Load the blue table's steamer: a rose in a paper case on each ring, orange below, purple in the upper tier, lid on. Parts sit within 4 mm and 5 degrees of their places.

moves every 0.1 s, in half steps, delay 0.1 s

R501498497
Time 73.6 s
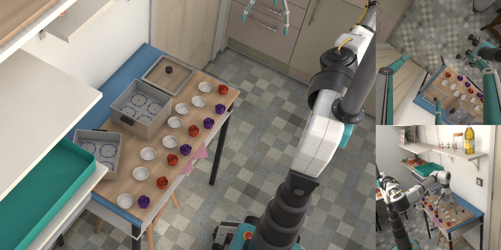C552 R602820630500600500462500407175t500404700i583548700m417548700e688757597

B505503500
B516509500
R496496495 B529517500
B536521500
B536521500
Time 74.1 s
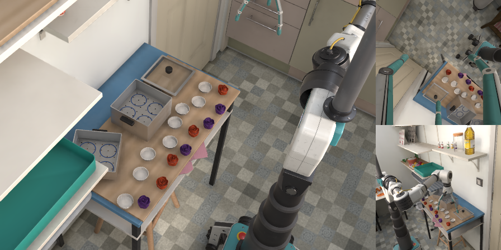C552 R594821630500600500462500407175t500404700i583548700m417548700e680757596

B527515500
hold
hold
hold
hold
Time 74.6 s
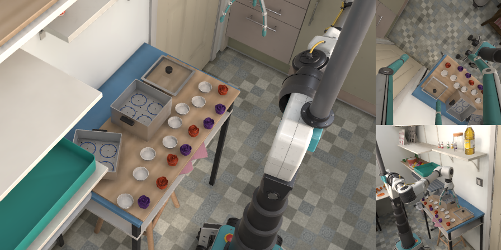C552 R582820627500600500462500407175t500404700i583548700m417548700e668757594

hold
hold
hold
hold
hold
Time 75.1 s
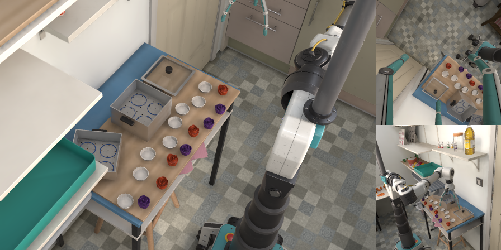C552 R583820628500600500462500407175t500404700i583548700m417548700e668757595

hold
hold
R487498483500494500500t500503500i498499500m502499500
R473498468502488499500t500508500i493496500m507496500
R453500449502482499500t500512500i490494500m510494500
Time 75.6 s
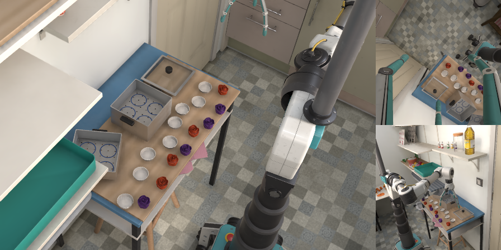C552 R582820627500600500464500407175t500406700i582547700m418547700e668757595

R442506438502478499500t500511500i490494500m510494500
R436514432502476499500t500511500i491495500m509495500
R436520432502476499500t500511500i490495500m510495500
R438530433502474499500t500511500i491495500m509495500
R442540437503474501500t500511500i491495500m509495500
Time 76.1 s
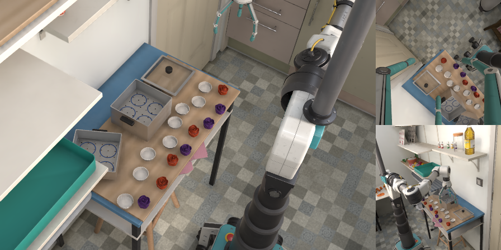C552 R570823615501600502479502402138t500425700i565538700m435538700e660760600

R446550441503474501500t500511500i491494500m509494500
R452558446503474501500t500511500i491494500m509494500
R456566451503474501500t500511500i490494500m510494500
R461572455503474501500t500511500i490495500m510495500
R468578461503474501500t500511500i490495500m510495500
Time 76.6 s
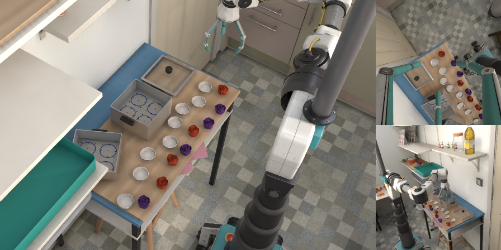C552 R558837603500600504500504400099t500445700i549528700m451528700e649766605

R472582466503474501500t500512500i490494500m510494500
R476584471503474501500t500512500i490494500m510494500
R477586472503474501500t500501500i498499500m502499500
R479586472503476501500t500511498i486492498m514492498
R479586472503476501500t500503500i498499500m502499500
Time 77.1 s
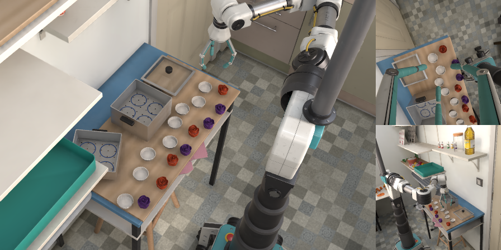C552 R553853598499600505517505402075t500457700i539522700m461522700e644771607

R479586474503474501500t500504499i495497499m505497499
R479586474503474501500t500497501i502501501m498501501
R479588474503474501500
R479586474503474501500
R479588474503474503500
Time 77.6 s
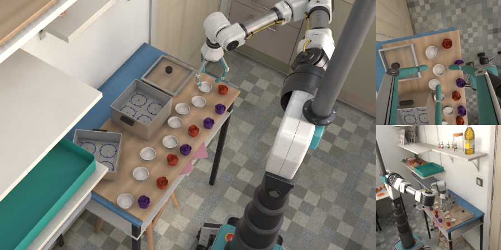C552 R548872593498600506534507406065t500461700i533519700m467519700e637779608

R477584474503474503500e470536501
R483576477503478503500
R484562480501482502500
R491538486501488502500
R497518493
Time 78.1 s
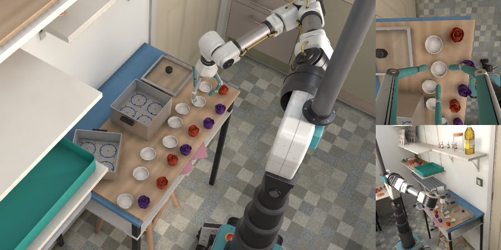C552 R543889589496600507550508414065t500460700i533519700m466519700e630788608

hold
hold
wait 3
R500494496
hold
hold
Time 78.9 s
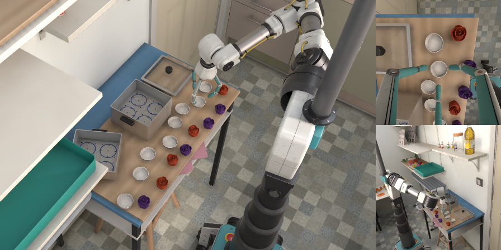C552 R543889588495600507551509414065t500460700i533519700m466519700e630789608

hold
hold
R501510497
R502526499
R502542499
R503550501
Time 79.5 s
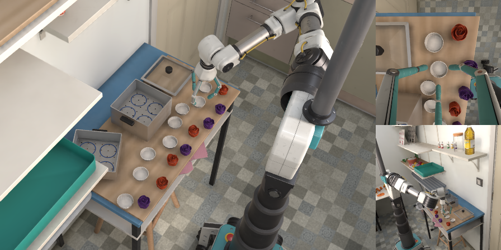C552 R543892588495600507551509414065t500460700i533519700m466519700e630789608

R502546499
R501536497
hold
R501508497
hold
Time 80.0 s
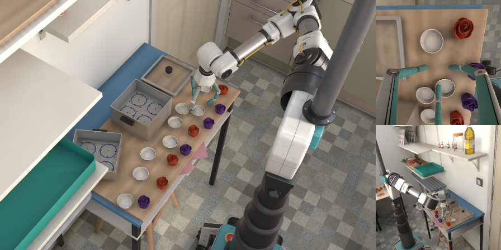C552 R543900588495600507551509414065t500460700i533519700m467519700e628793607

hold
Rm499500500
R502492499
R502482499
R500466496502496499500
R499448492502490499500
R500440483500480500500
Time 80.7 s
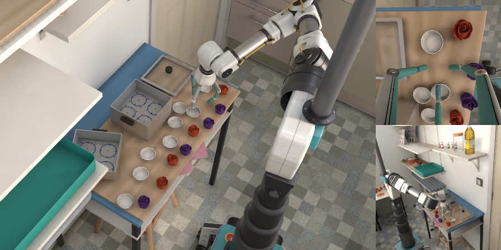C552 R543898589495600507551509414065t500460700i533519700m466519700e629792608

R500440472500470500500
R498452462500464500500
R499472458500466500500
R499492458500468500500
R499508458500472500500
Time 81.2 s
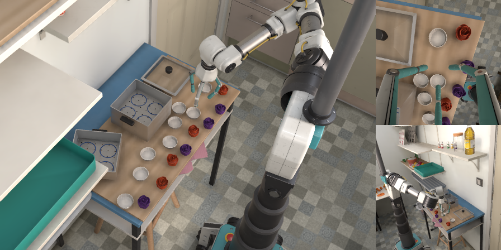C552 R543888583494600507567509426065t500460700i533519700m466519700e630789608

R500512466500476500500
R500508477
hold
hold
hold
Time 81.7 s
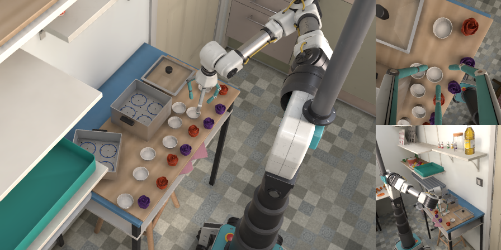C552 R543889578493600506577509437065t500460700i533519700m466519700e628791608

R495502493500514500500
R489506489500526500500
R485510484500536500500
R485512482500542500500
R485514482500544500500
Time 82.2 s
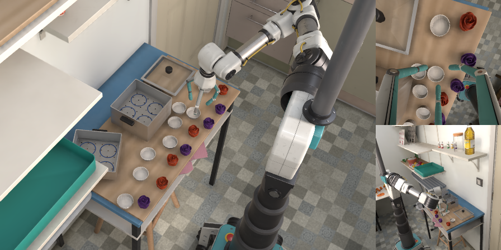C552 R541891576494600506569509428065t500460700i533519700m466519700e626793608

R485518484500542500500
R488528485500532500500
R491536488500520500500
R495536491
R499532496502504499500
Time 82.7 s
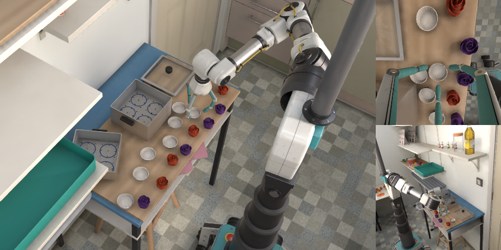C552 R538896574496600507548508413065t500460700i533519700m466519700e621800606

R500520496
hold
hold
hold
hold
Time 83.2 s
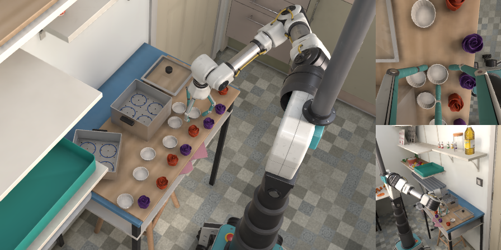C552 R538900573496600508547509412065t500460700i533519700m466519700e620802605

Rt500505500i495497500m505498500
hold
Rt500505500i495497500m505498500
Ri498499499
Rt500502499i498499499m502499499
Rt500502500i500499500m501499500
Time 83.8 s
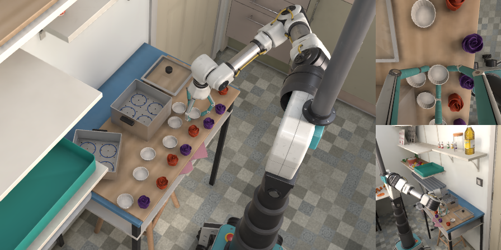C552 R538900573496600508547509412054t500466700i528516699m471517700e620802605

R501490497i500500501
R501478497t500501500i499499500m501499500
R499456498500492500500
R499430498500478500500t500502499i498499499m502498499
R495408498500464500500t500502500
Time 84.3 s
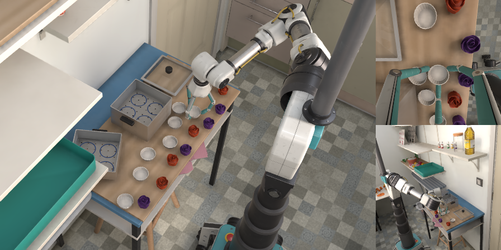C552 R538896574496600508549509413052t500467699i528516699m472517699e620801606

R490394495500456500500m502499500
R479392495500452500500
R467396491500452500500e485462510
R449408489500452500500e464474507
R431426488499454498500
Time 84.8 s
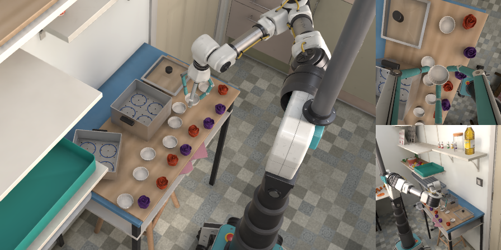C552 R534875573493600506573509433052t500468700i528516699m472517700e621793608

R415448485499454498500i499499500
R402468484500454500500t500501500
R395486482500452500500
R392496481500452500500
R392504479501452502500m501499500
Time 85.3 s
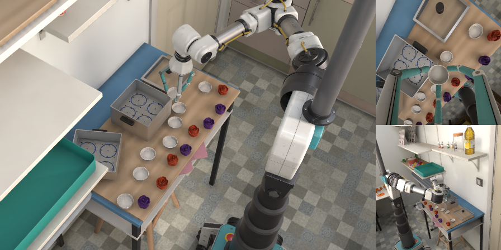C552 R515867570492600503592508461052t500468700i528516699m472517700e605794607

R392508479501452502500
R390510482501450502500
R390512482501450502500
R390514482501450502500
R392516481501452502500
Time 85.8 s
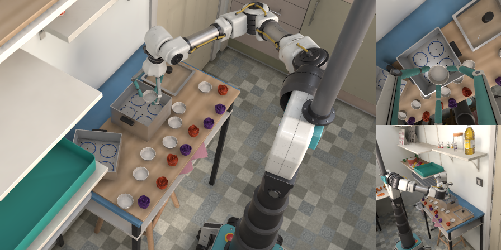C552 R491870566492600500600508496052t500468700i528516699m472517700e584798601

R404516483501456502500
R422514485501464502500
R447508490501476502500
R469504492501486502500
hold
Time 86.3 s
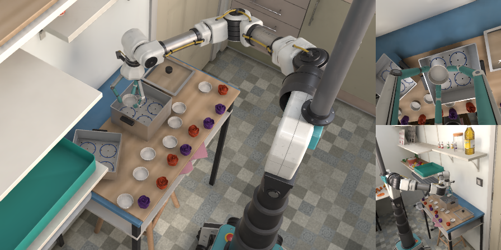C552 R474873564492600498597508522052t500468700i528516699m472517700e568799593

R497498497
hold
hold
R499510498
R498526501
R498550501
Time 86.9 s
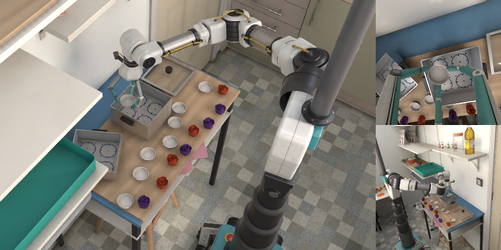C552 R473874564492600498597509524052t500468700i528516699m472517700e567800592

R497566499
R499566498
R501556497
R501540497
R501526497
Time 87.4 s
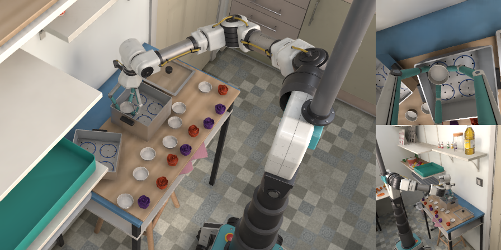C552 R472886564492600498597508524052t500468700i528516699m472517700e567805590

R501514497
Re498496501
hold
hold
hold
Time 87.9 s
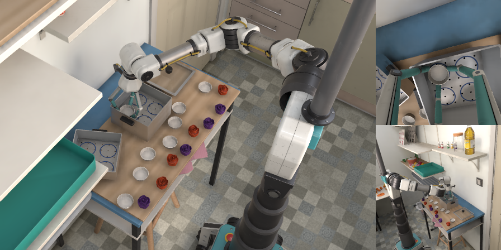C552 R472889564492600498597509524052t500468700i528516699m472517700e566805590

R501498497
Rt500501500i499500500
Rt500501500i500500501m500500501
Rt500499500i501500500m499501500
Rt500498500i502501500m498501500
Rt500497500i502501499m498501499
